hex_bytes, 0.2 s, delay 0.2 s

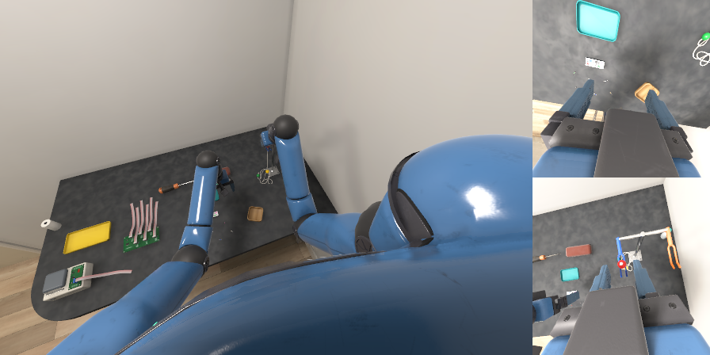R 12 564 534, -20 82 53, 94 0 34, 43. L -200 731 391, 0 100 0, 92 0 39, 94. Camera 913, 0 84 54, 100 0 0

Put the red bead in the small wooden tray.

7FB7FD8CC8008008008BA801800800800800800000
